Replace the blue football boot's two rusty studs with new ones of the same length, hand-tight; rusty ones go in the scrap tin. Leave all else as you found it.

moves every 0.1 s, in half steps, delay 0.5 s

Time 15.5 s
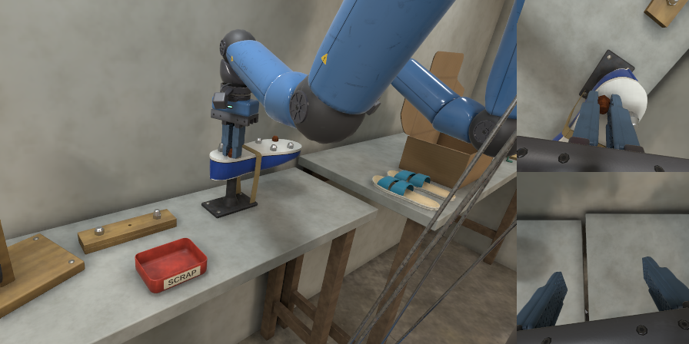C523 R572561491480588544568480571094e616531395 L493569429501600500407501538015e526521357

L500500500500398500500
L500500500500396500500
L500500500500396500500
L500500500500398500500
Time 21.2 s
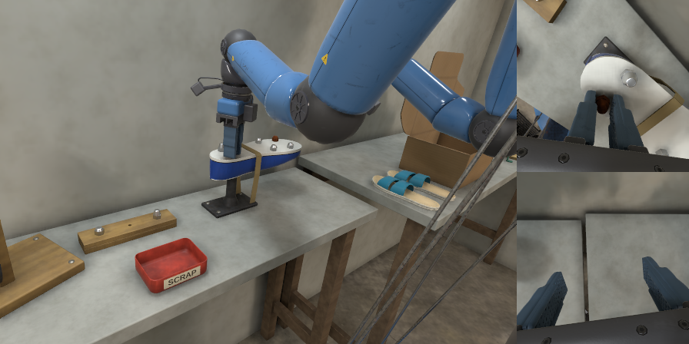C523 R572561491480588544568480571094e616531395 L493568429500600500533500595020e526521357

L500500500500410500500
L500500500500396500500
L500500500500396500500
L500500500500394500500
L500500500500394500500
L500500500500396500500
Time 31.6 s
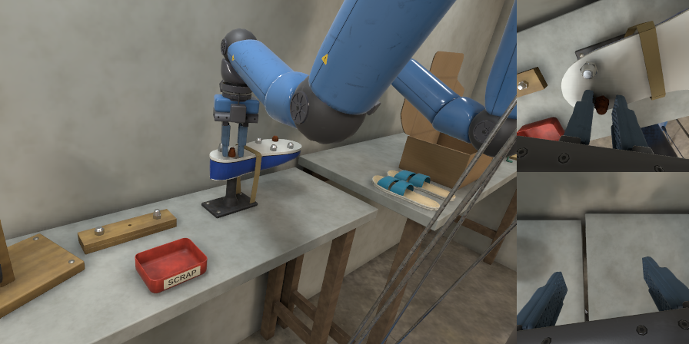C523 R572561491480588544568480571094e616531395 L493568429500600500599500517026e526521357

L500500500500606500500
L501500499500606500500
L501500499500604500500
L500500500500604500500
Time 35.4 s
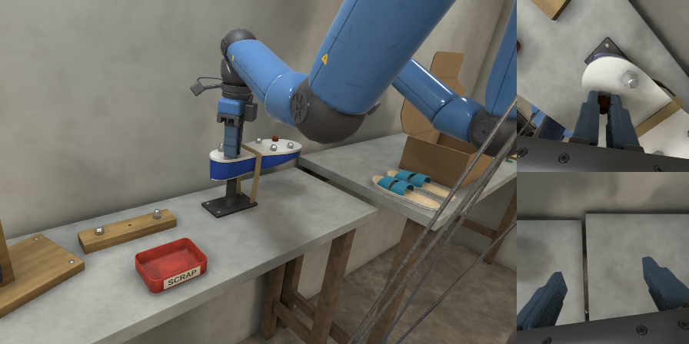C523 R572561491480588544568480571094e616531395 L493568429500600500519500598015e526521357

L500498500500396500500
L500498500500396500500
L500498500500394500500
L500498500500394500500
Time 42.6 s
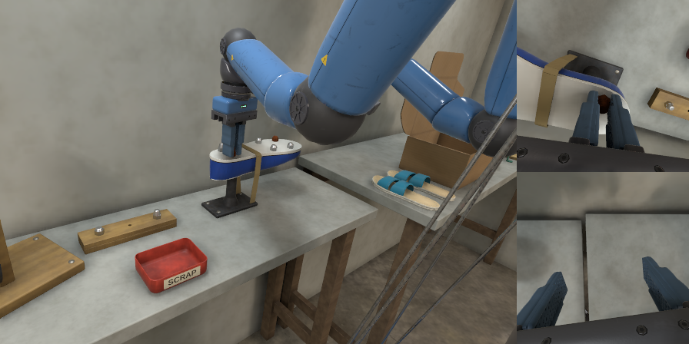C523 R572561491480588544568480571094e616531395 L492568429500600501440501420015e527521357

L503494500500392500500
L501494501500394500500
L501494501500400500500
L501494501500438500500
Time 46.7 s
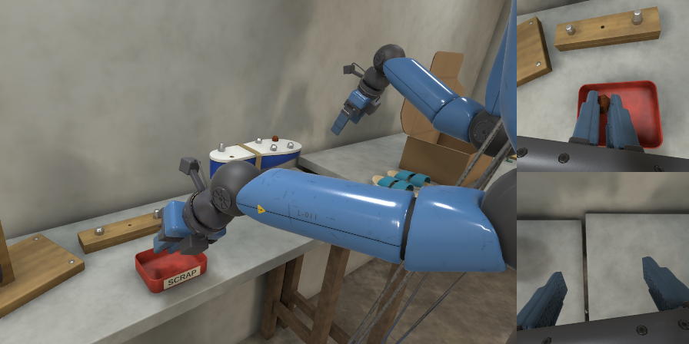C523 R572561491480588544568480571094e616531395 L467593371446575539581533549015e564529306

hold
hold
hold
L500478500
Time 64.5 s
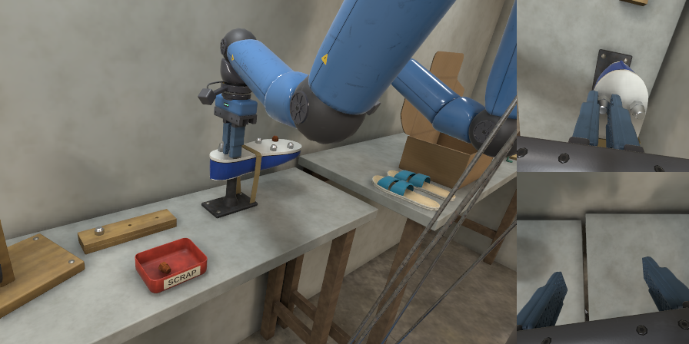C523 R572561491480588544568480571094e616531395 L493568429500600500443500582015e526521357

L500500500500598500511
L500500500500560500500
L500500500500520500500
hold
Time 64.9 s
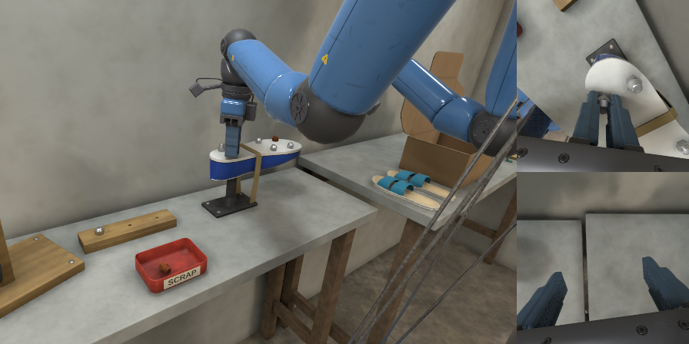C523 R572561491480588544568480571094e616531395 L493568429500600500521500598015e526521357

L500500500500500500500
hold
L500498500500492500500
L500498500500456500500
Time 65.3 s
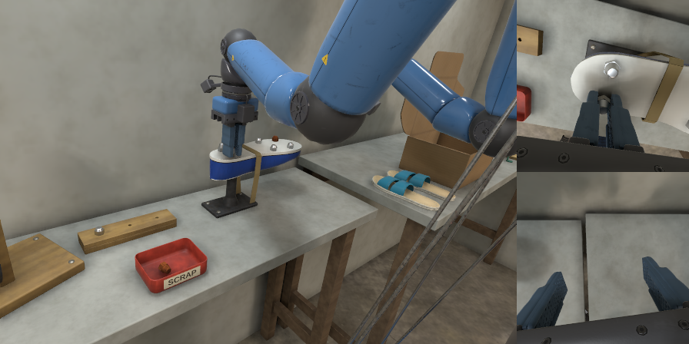C523 R572561491480588544568480571094e616531395 L493568429500600500576500565015e526521357

L500498500500416500500
L500500500500398500500
L500500500500396500500
L501500499500396500500
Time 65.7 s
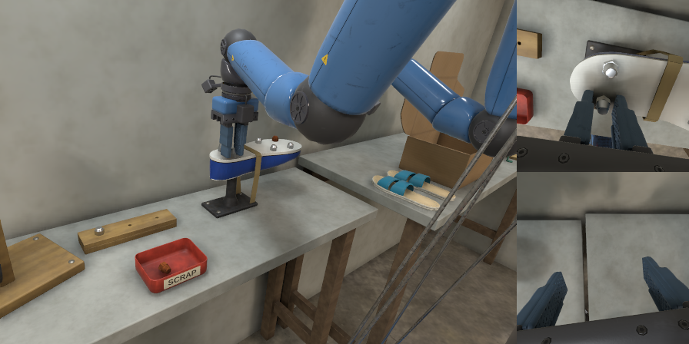C523 R572561491480588544568480571094e616531395 L493568429500600500577500564026e526521357

L501500499500394500500
L500500500500394500500
L500498500500396500500
L500498500500396500500
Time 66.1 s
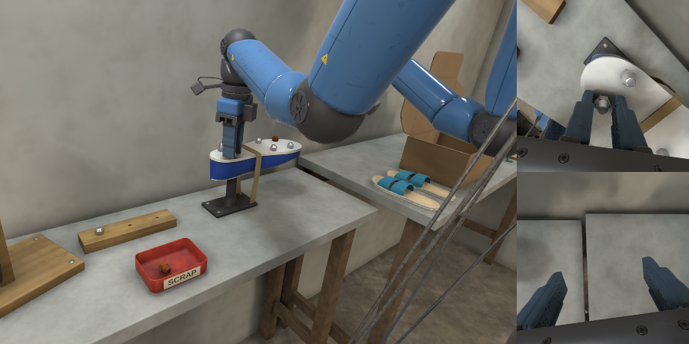C523 R572561491480588544568480571094e616531395 L492568429500600500524500597026e526521357

L500500500500396500500
L500500500500396500500
L500500500500394500500
L500500500500394500500
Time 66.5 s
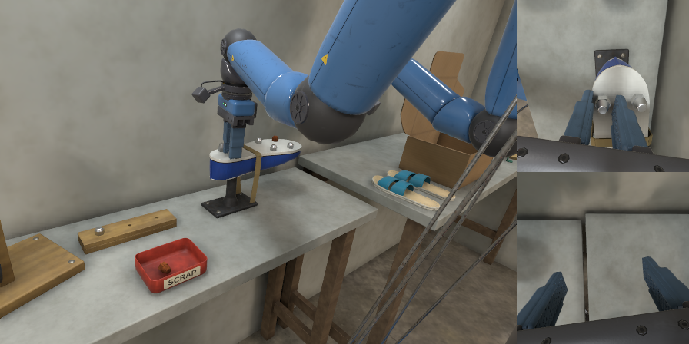C523 R572561491480588544568480571094e616531395 L493568429500600500446500584026e526521357

L500498500500396500500
L500498500500396500500
L500500500500394500500
L501500499500396500500
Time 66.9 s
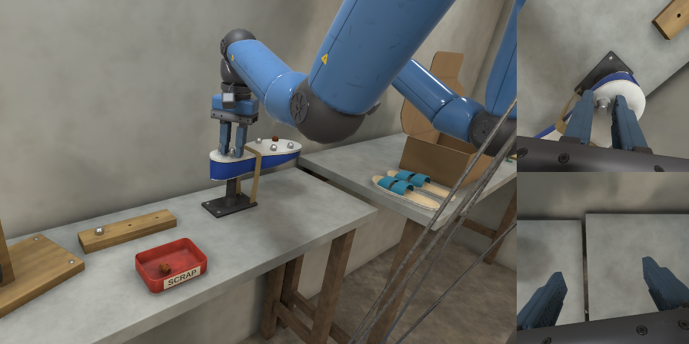C523 R572561491480588544568480571094e616531395 L493568429500600500402500520026e526521357

L501500499500396500500
L500500500500396500500
L500500500500394500500
L500498500500394500500
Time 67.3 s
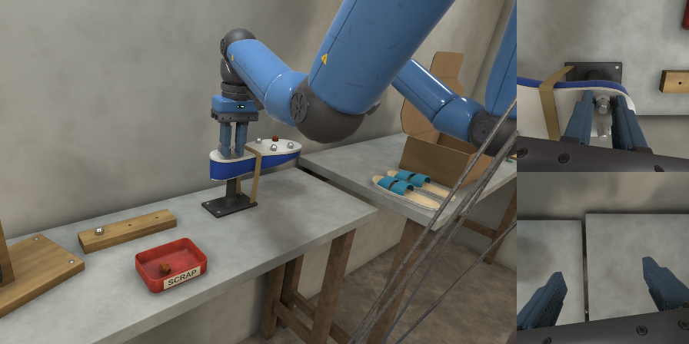C523 R572561491480588544568480571094e616531395 L493568429500600500418500443026e526521357

L500498500500396500500
L500498500501396501500
L500500500501396501500
L500500500500394500500
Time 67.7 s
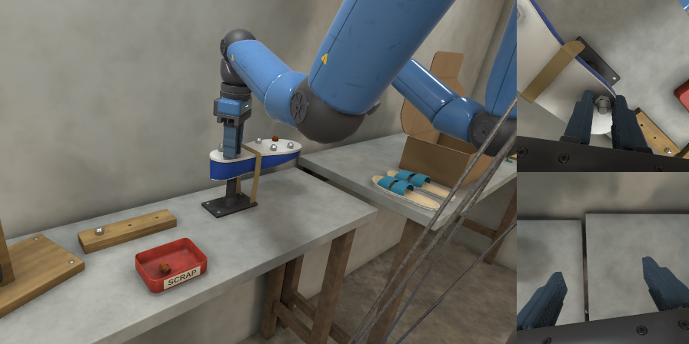C523 R572561491480588544568480571094e616531395 L493568429500600500474500404026e526521357

L500500500500402500500
L500500500500440500500
L501500499500480500500
hold
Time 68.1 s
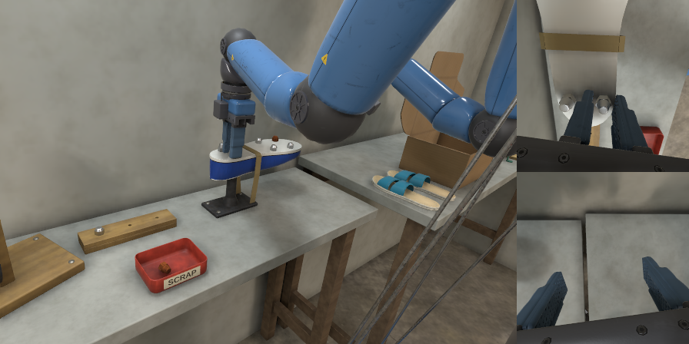C523 R572561491480588544568480571094e616531395 L493568429500600500560500420026e526521357

L500500500500500500474
hold
hold
hold
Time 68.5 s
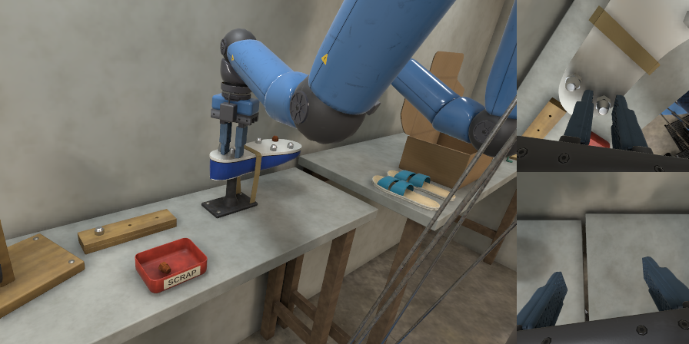C523 R572561491480588544568480571094e616531395 L493568429500600500594500465026e526521357

hold
hold
hold
hold
L499498499500546500500
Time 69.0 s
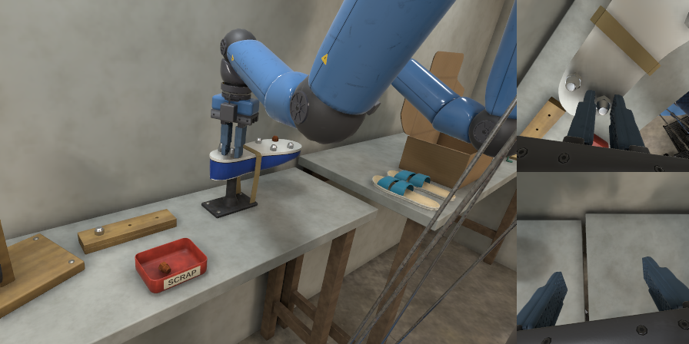C523 R572561491480588544568480571094e616531395 L493568429500600500594500465016e526521357

L499498499500590500500
L500498500500602500500
L500498500500604500500
L500498500500606500500
L500498500500606500500
L500498500500604500500
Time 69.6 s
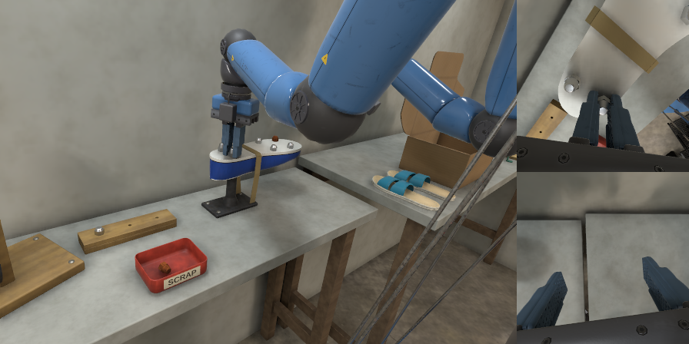C523 R572561491480588544568480571094e616531395 L493568429500600500588500452015e526521357

L500498500500604500500
L500498500500604500500
L500498500500606500500
L500498500500606500500
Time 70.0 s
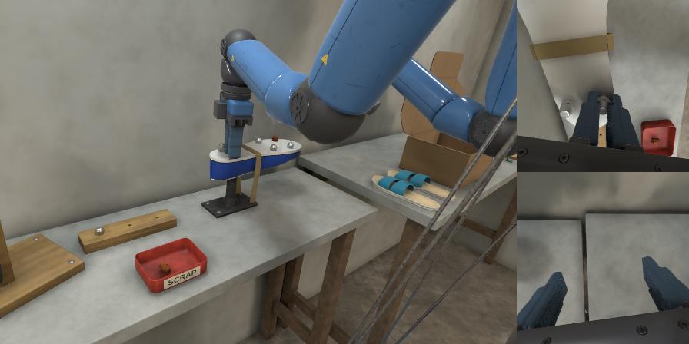C523 R572561491480588544568480571094e616531395 L493568429500600500537500407015e526521357

L500498500500604500500
L500498500500604500500
L500498500500606500500
L500498500500606500500
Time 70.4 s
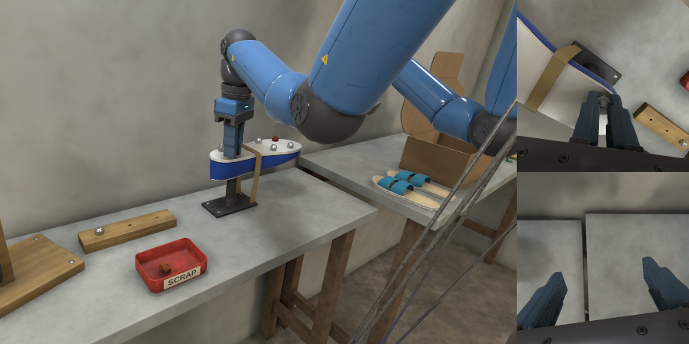C523 R572561491480588544568480571094e616531395 L493568429500600500450500413015e526521357

L500498500500604500500
L500498500500604500500
L500498500500606500500
L500498500500604500500
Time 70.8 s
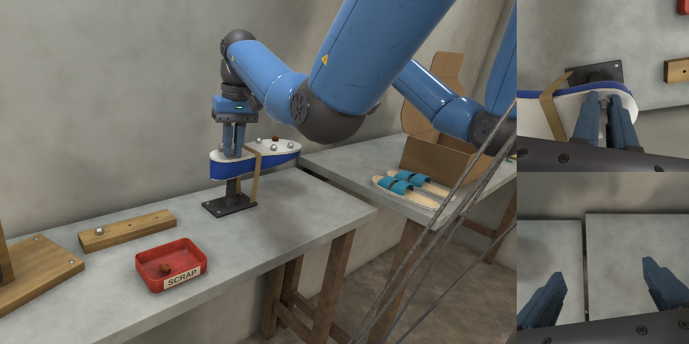C523 R572561491480588544568480571094e616531395 L493568428500600500403500477015e526521357

L500498500500604500500
L500498500500604500500
L500498500500606500500
L500498500500606500500
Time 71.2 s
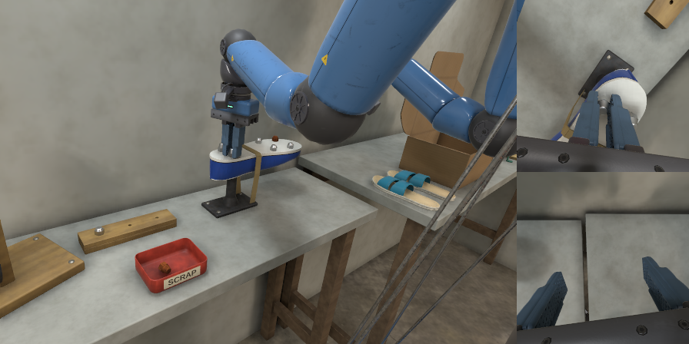C523 R572561491480588544568480571094e616531395 L493568428500600500416500554015e526521357

L500498500500604500500
L500498500500604500500
L500498500500598500511
L500498500500560500500
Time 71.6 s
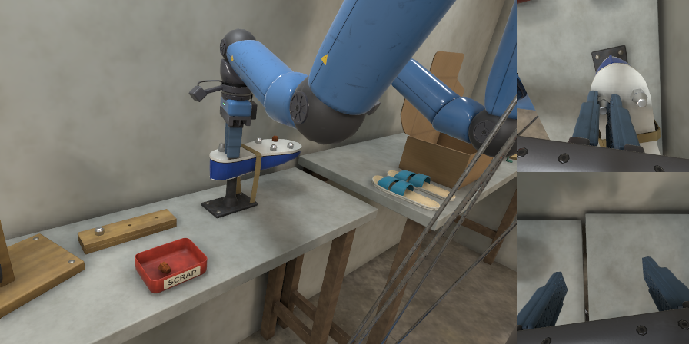C523 R572561491480588544568480571094e616531395 L492568429500600500480500598015e526521357

L500498500500520500500
hold
hold
L501500499500500500500
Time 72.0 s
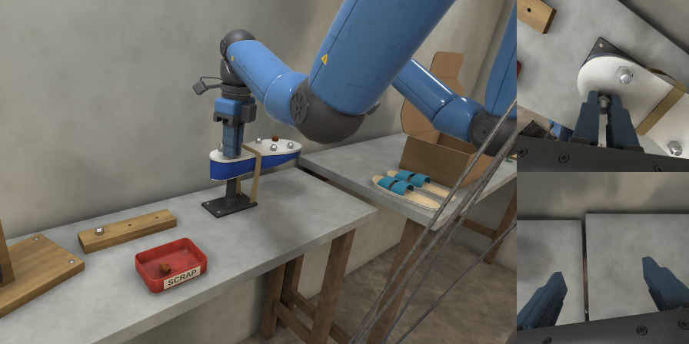C523 R572561491480588544568480571094e616531395 L492568429500600500557500582015e526521357

L501500499500494500500
L501500499500456500500
L500500500500414500500
L500500500500398500500
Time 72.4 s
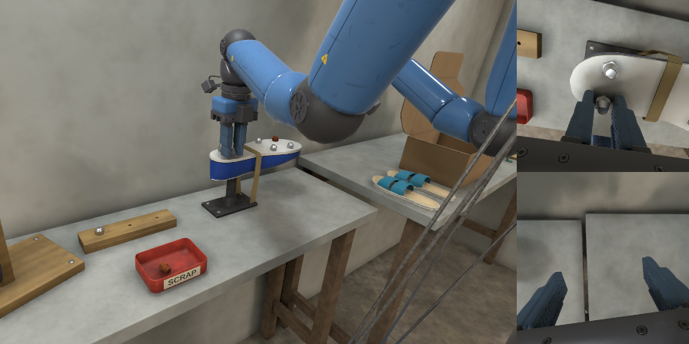C523 R572561491480588544568480571094e616531395 L492568429500600500577500564026e526521357

L500500500500396500500
L500500500500396500500
L500500500500396500500
L500500500500394500500
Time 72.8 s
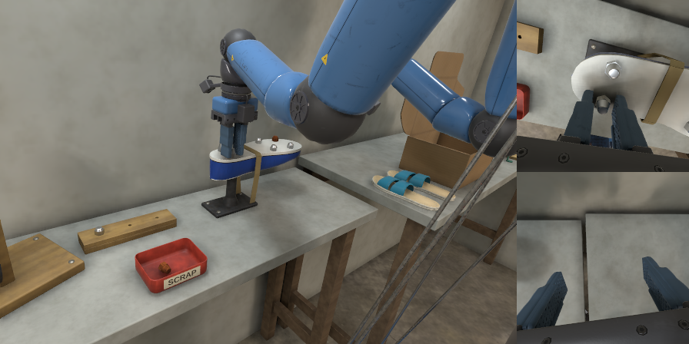C523 R572561491480588544568480571094e616531395 L493568429500600500567500574026e526521357

L501498499500394500500
L501498499500396500500
L500500500499396499500
L500500500499396499500
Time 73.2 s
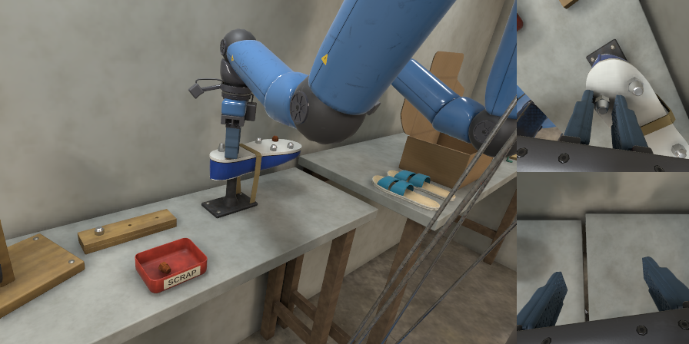C523 R572561491480588544568480571094e616531395 L493568429500600500494500600026e526521357

L500500500500396500500
L500500500500394500500
L500498500500394500500
L500498500500396500500
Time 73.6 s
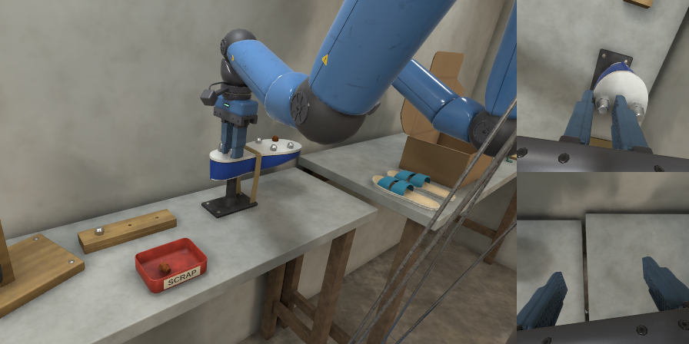C523 R572561491480588544568480571094e616531395 L493568429500600500431500572026e527521357

L500500500500396500500
L500500500500394500500
L500500500500396500500
L500500500500396500500
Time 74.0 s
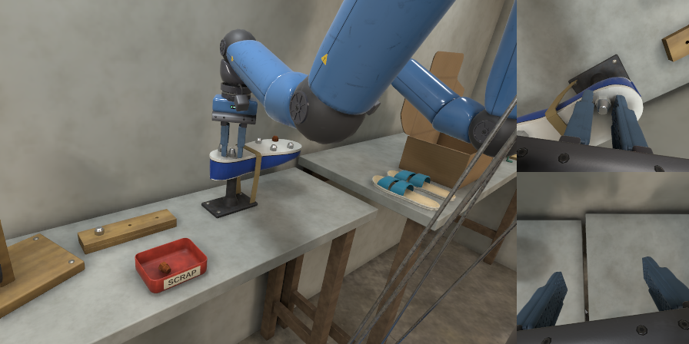C523 R572561491480588544568480571094e616531395 L493569429500600500400500490026e526521357

L501498499500394500500
L501498499500396500500
L500500500500396500500
L500500500500396500500
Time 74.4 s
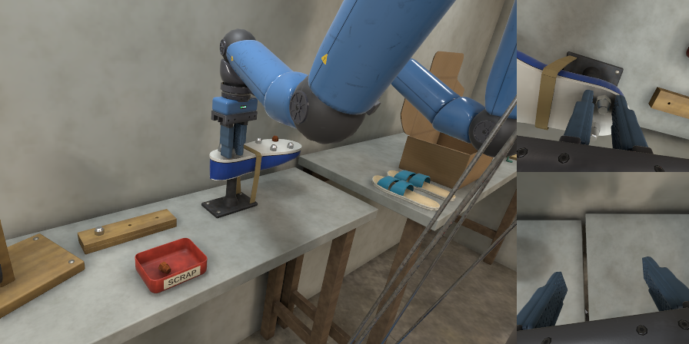C523 R572561491480588544568480571094e616531395 L493568429500600500439500421026e526521357

L500500500500396500500
L500500500500396500500
L499500499500402500500
L500498500500438500500
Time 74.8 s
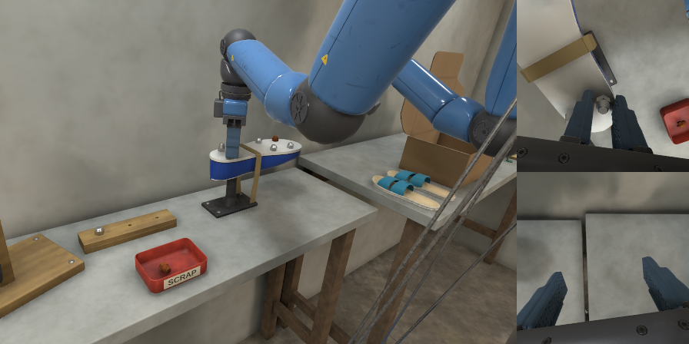C523 R572561491480588544568480571094e616531395 L493568429500600500514500401026e526521357

hold
hold
L500500500500500500474
hold
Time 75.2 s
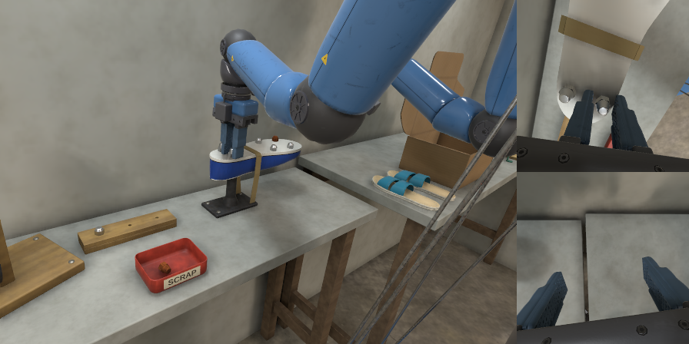C523 R572561491480588544568480571094e616531395 L493568429500600500581500441026e526521357

hold
hold
hold
hold
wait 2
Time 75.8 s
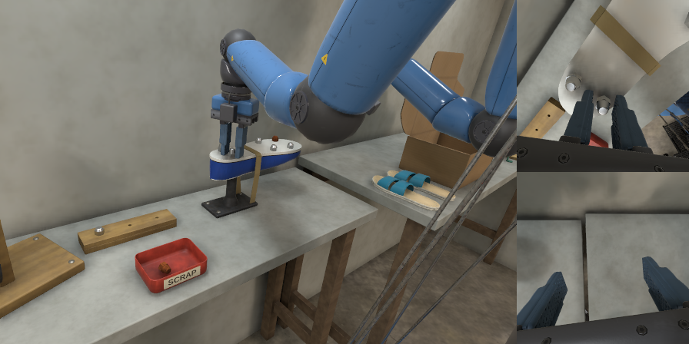C523 R572561491480588544568480571094e616531395 L493568429500600500594500466026e526521357

L500498500500546500500
L500500500501590501500
L500500500501604501500
L499498499500604500500
L499500499500604500500
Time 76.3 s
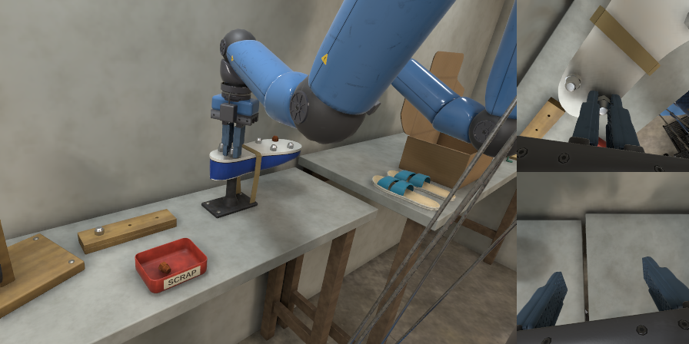C523 R572561491480588544568480571094e616531395 L493568429500600500594500465015e526521357

L500500500500604500500
L500500500500606500500
L500498500500606500500
L500500500500604500500
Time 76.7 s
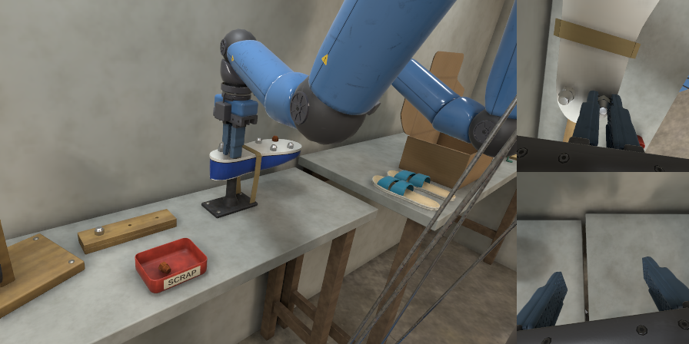C523 R572561491480588544568480571094e616531395 L493568429500600500570500429015e526521357

L500500500500604500500
L500500500500606500500
L500498500500606500500
L500500500500604500500
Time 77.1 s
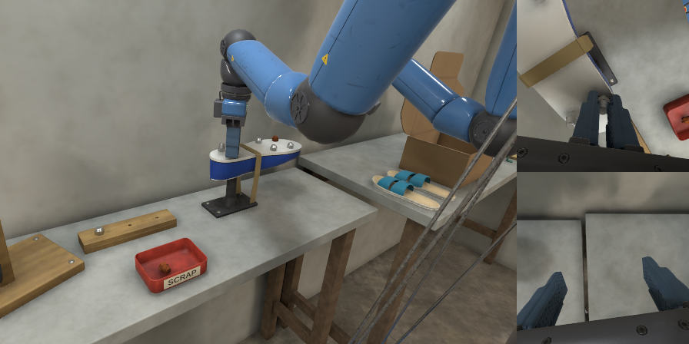C523 R572561491480588544568480571094e616531395 L493568429500600500487500401015e526521357

L500500500500604500500
L500500500500604500500
L500498500500606500500
L500500500500606500500
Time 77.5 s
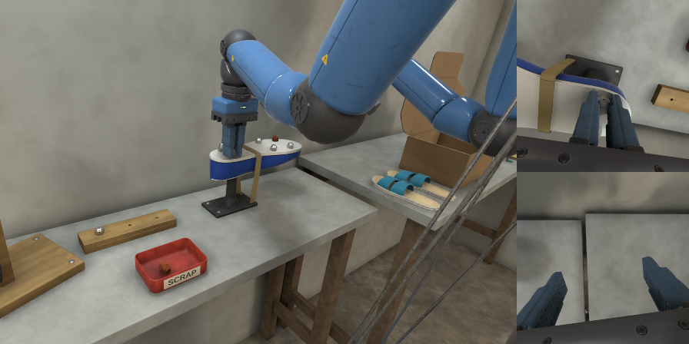C523 R572561491480588544568480571094e616531395 L493568429500600500419500441015e526521357

L500500500500604500500
L500498500500604500500
L500498500500604500500
L500500500500604500500
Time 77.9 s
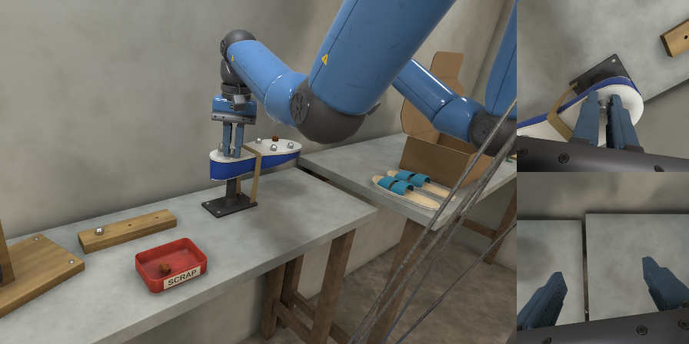C523 R572561491480588544568480571094e616531395 L493568428500600500401500516015e526521357

L500500500500606500500
L500498500500606500500
L500498500500604500500
L500500500500604500500
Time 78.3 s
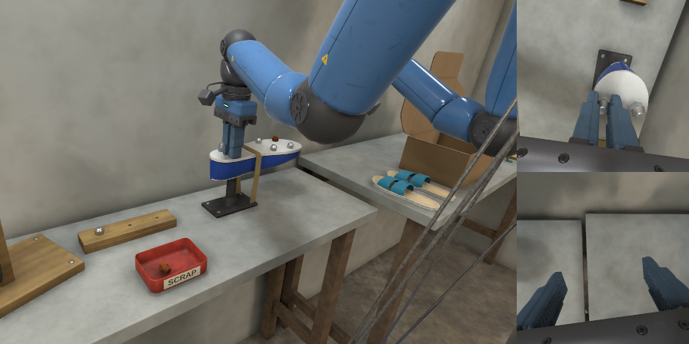C523 R572561491480588544568480571094e616531395 L492569429500600500444500583015e526521357

L500500500500598500511
L500498500500560500500
L500498500500522500500
hold
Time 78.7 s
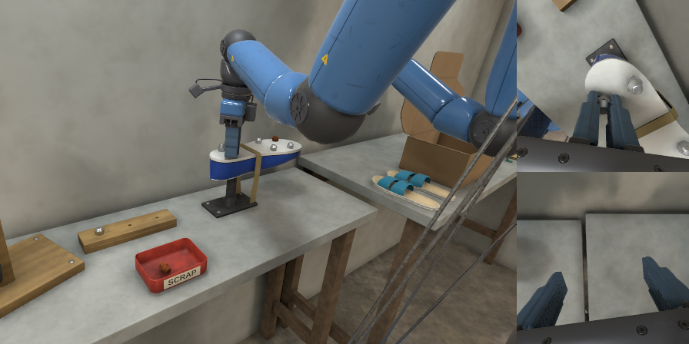C523 R572561491480588544568480571094e616531395 L492569429500600500521500598015e526521357

hold
L501500499
L501500499500492500500
L500500500500452500500
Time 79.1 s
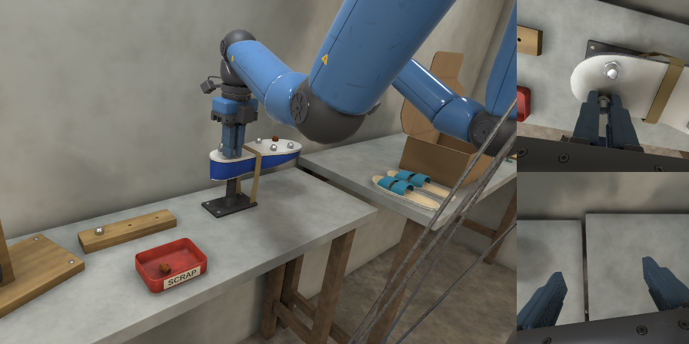C523 R572561491480588544568480571094e616531395 L493569429500600500576500565015e526521357

L500500500500412500500
L500500500500394500500
L500500500500392500500
L500500500500392500500
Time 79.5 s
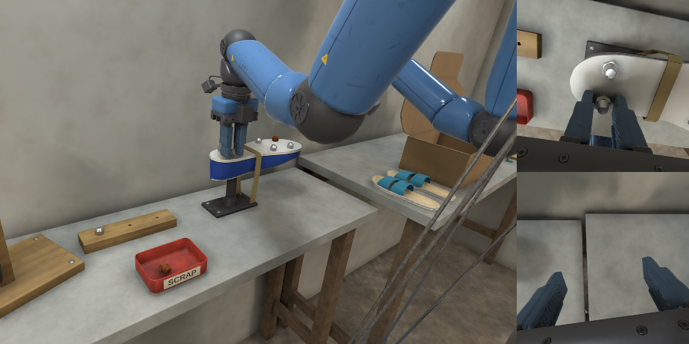C523 R572561491480588544568480571094e616531395 L492568429500600500577500563026e526521357

L500498500500390500500
L500498500500390500500
L500500500500392500500
L501500499500392500500
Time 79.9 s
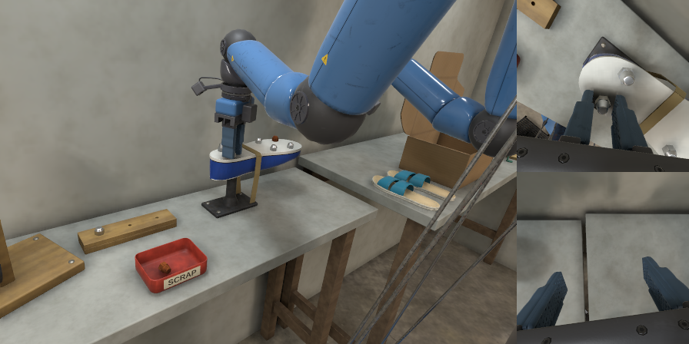C523 R572561491480588544568480571094e616531395 L493569429500600500532500595026e526521357

L501500499500390500500
L500500500500390500500
L500500500499392499500
L500498500500392500500
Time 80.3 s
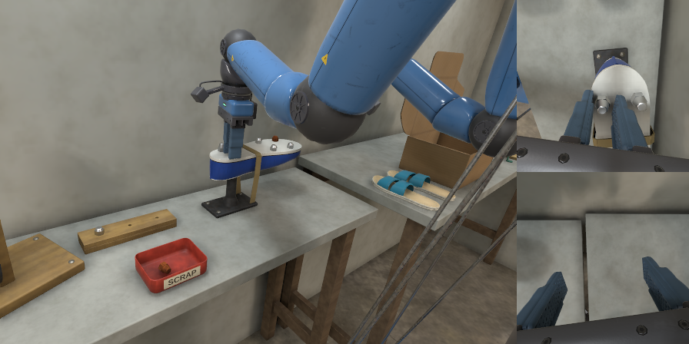C523 R572561491480588544568480571094e616531395 L492568429500600500450500587026e526521357

L500498500500390500500
L500500500500390500500
L500500500500392500500
L500498500500392500500
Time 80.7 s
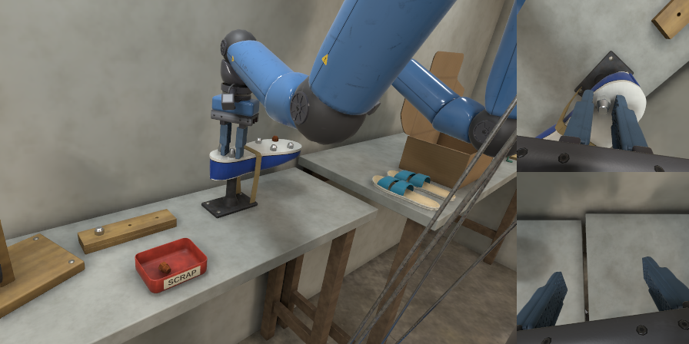C523 R572561491480588544568480571094e616531395 L493569429500600500402500521026e526521357

L500498500500392500500
L500500500500392500500
L500500500500398500500
L500500500500436500500
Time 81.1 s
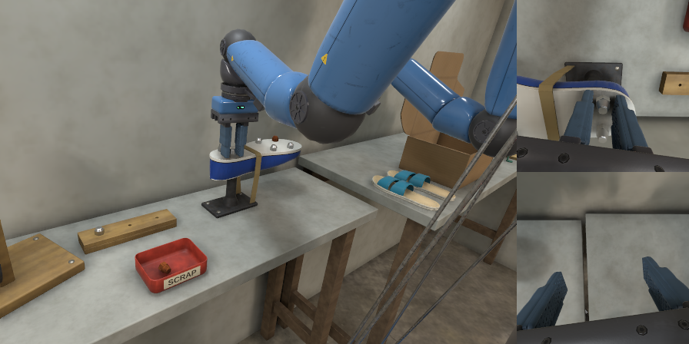C523 R572561491480588544568480571094e616531395 L493568429500600500413500450026e526521357

hold
hold
L501498499501500501474
hold
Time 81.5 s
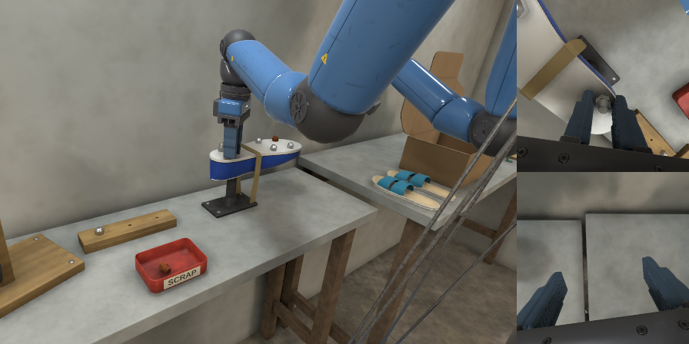C523 R572561491480588544568480571094e616531395 L493568429500600500489500401026e526521357

L500500500
hold
hold
hold
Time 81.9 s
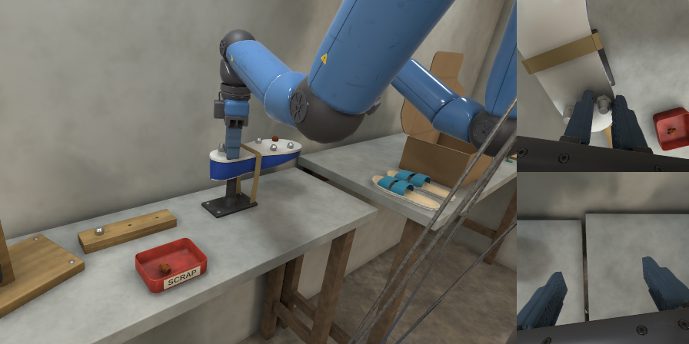C523 R572561491480588544568480571094e616531395 L492569429500600500517500401026e526520357

L500500500500508500500
L500500500500544500500
L500500500500582500500
L500500500500598500500
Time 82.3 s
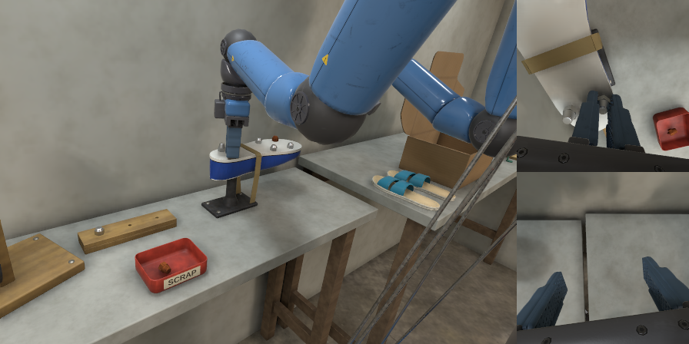C523 R572561491480588544568480571094e616531395 L493568429500600500517500401015e527521357

L500500500500602500500
L500500500499602499500
L500500500500602500500
L500500500500600500500
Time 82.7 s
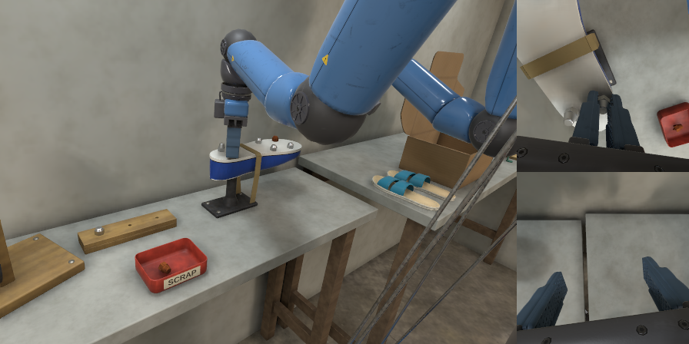C523 R572561491480588544568480571094e616531395 L493568429500600500502500400015e527521357

L500500500500602500500
L500500500500602500500
L500500500500602500500
L500500500500602500500
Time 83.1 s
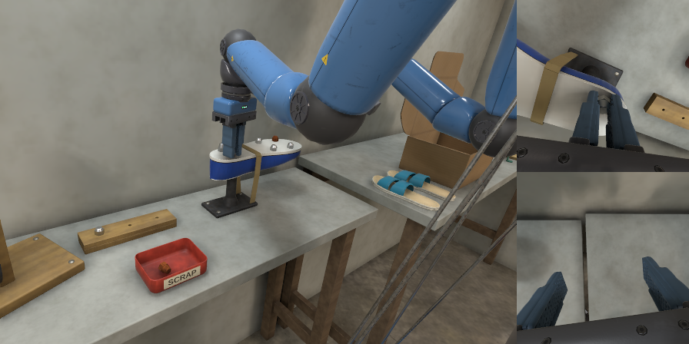C523 R572561491480588544568480571094e616531395 L493568429500600500440500420015e526521357

L500500500500602500500
L500500500500602500500
L500500500500602500500
L500500500500602500500
